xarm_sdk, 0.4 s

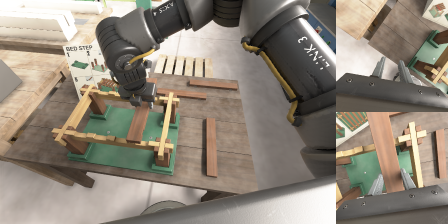R 503 13 253, 22 -8 -97, -30 -95 1, 45. L 478 534 256, 34 3 -94, 9 -100 0, 36. Base. Head -10 53. Camera 123 -12 698, 59 -10 -80, -17 -98 0
right.set_servo_cartesian([502.5, 13.0, 252.9, 179.6, -13.7, -17.7])
right.set_gripper_position(351)
left.set_servo_cartesian([478.3, 534.4, 255.5, 179.9, -19.7, 5.0])
left.set_gripper_position(275)
base.move(0.0, 0.0, 0.0)
head.move(-10.0, 53.1)

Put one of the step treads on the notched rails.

right.set_servo_cartesian([511.0, 72.8, 228.9, 180.2, -14.1, -18.3])
right.set_gripper_position(238)
left.set_servo_cartesian([478.2, 534.5, 255.7, 179.8, -19.7, 5.0])
base.move(-0.1, 0.0, 0.0)
